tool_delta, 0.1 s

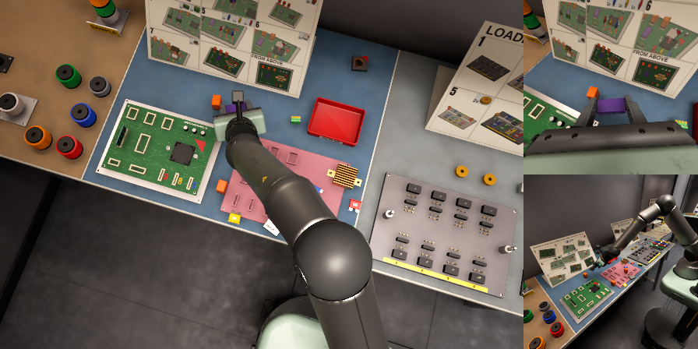R -59 971 415, -13 67 73, 98 -2 19, 49. Base. Camera 1048, 0 97 25, 100 0 0

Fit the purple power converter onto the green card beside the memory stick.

R500450493517492484490
